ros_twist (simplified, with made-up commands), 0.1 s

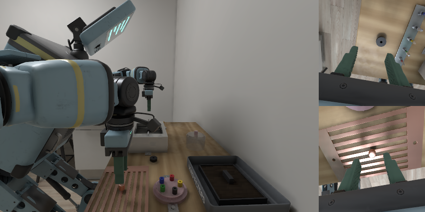R 359 -322 855, 0 0 -100, -1 -100 0, 43. L 436 285 903, 1 0 -100, -3 -100 0, 52. Base. Camera 424 -684 1093, 8 98 -18, 100 -8 2

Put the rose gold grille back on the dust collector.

right_twist: {linear: {x: -0.003, y: -0.003, z: -0.093}, angular: {x: 0.00, y: 0.00, z: 0.00}}
right_gripper: {position: 0.040}
left_twist: {linear: {x: 0.000, y: 0.000, z: 0.000}, angular: {x: 0.00, y: 0.00, z: 0.00}}
left_gripper: {position: 0.052}
cmd_vel: {linear: {x: 0.000, y: 0.000}, angular: {z: 0.00}}
